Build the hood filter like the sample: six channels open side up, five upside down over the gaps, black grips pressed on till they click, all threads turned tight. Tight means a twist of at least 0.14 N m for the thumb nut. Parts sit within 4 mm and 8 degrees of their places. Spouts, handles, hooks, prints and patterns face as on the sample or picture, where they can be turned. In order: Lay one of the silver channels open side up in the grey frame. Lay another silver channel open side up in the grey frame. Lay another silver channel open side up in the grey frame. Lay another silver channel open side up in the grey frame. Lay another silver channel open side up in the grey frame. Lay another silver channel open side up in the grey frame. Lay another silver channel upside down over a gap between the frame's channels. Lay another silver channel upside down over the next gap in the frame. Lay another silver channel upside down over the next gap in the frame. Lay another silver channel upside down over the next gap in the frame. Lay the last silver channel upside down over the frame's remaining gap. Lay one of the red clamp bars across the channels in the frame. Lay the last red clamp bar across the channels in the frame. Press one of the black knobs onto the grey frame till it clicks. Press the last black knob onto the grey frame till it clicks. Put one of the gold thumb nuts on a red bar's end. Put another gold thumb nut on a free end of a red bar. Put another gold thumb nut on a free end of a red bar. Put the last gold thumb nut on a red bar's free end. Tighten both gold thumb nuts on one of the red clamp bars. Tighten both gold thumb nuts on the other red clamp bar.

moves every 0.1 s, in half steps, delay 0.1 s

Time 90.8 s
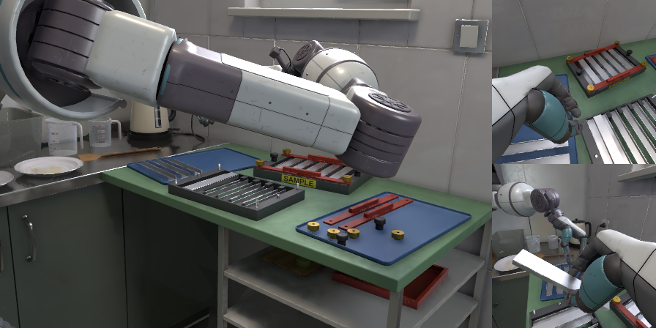C515 R494558595439579507474471592025t521536653i530580655m506581654e553542457 L469574636518588455434477428006t522455653i530428655m506428655e326518636

R487566512517476470500e492516529 L478544527524512512500
R487564512517474470500e494512529 L478544525526512511500
R487564512515474471500 L476546525525510509500
R487564512515476471500 L476546525524510510500
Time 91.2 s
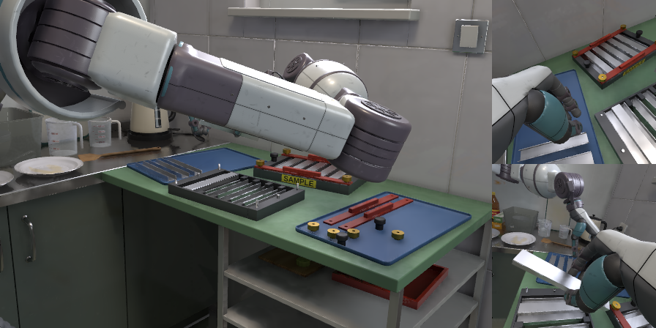C515 R492571597455589508452468582025t521536653i530580655m506581654e551546463 L464583642508595470430484430006t522455653i530428655m506428655e326520636

R485564513515476471500 L476546525524512510500
R487566512515476471500 L478546525524512510500e498502499
R486566510515476471500 L479546522524510510500
R490566509515478473500 L483544519519508509500
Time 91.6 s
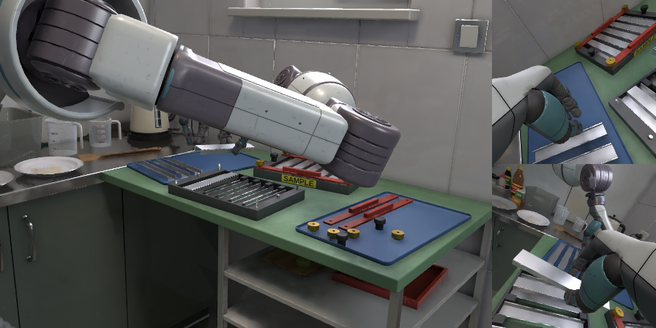C515 R490585600472595511433472569025t521536653i530580655m506581654e548551469 L459593648500599485426490434006t522455653i530428655m506428655e325521636

R490568507509484481500e492516515 L485544513514506506500
R495566504505490488500 L489540511511506503500
R498554501 L494534508507504502500
R500542500 L497526503
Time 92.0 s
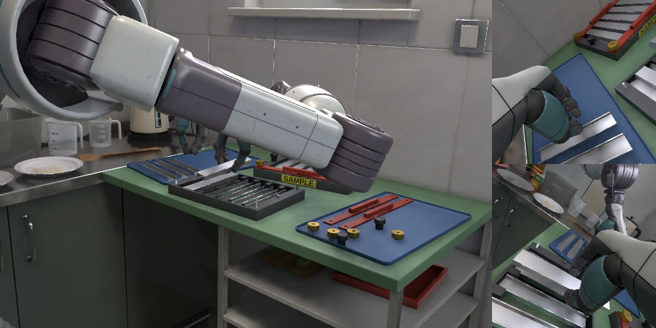C515 R488598601482597515423477560025t521536653i530580655m506581654e546554471 L456601651495600495423493437006t522455653i530428655m506428655e324523635

R500520500 L500512500
R500508500 L500506500
hold
R500500500
hold
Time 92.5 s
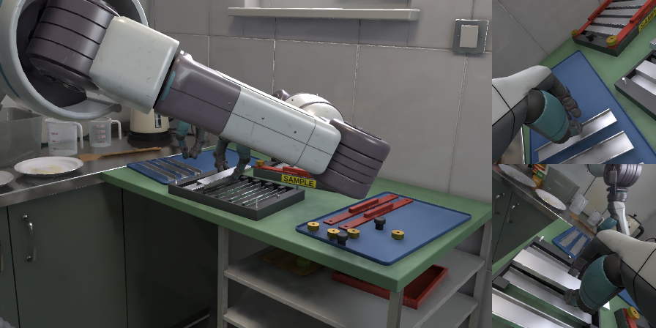C515 R488602602482597515423476560025t521536653i530580655m506581654e545557471 L456604651495600496423493437006t522455653i530428655m506428655e325524635

R499502498502500501500 L500508500
R501508496507502504500 L501522498500498500500
R501514496508502506500t502508498i499494498m500496498 L501532498
R501516498 L501534498e509506502
R500514500 L500526500
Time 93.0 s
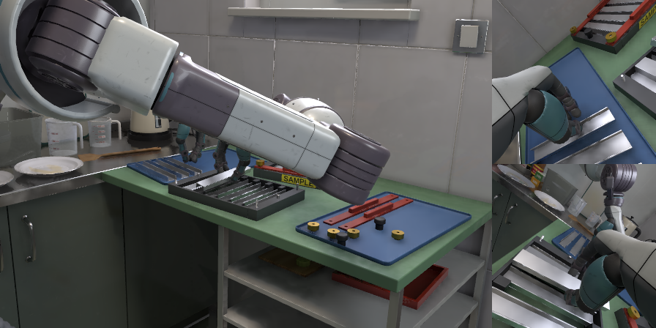C515 R488603601480596519425473560025t521536653i530580654m506581654e545559469 L456607651495600496423493436006t522455653i530428655m506428655e326526635

R498512499 L500520500
R497510497498500501500 L500512500
R499514498495500504500
R501514502493500504500
